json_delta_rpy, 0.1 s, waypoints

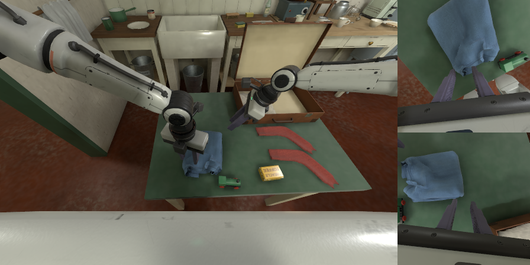R 508 -146 104, 11 37 -92, 95 -32 -1, 35. L 350 36 92, -1 -3 -100, -35 -94 3, 43. Base. Head 0 55. Camera 142 0 559, 57 0 -82, 0 -100 0

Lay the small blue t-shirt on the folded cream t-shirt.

{"right": {"position": {"x": -0.6, "y": 5.2, "z": -1.0}, "rotation": {"roll": -1.7, "pitch": 1.7, "yaw": 2.5}}, "left": {"position": {"x": 22.6, "y": 3.9, "z": 1.0}, "rotation": {"roll": -2.0, "pitch": -0.2, "yaw": -10.4}, "grip": 0.38}, "base": {"forward": 0.4, "left": 0.0, "turn_left": 0.0}, "head": {"pan": -0.1, "tilt": -0.7}}
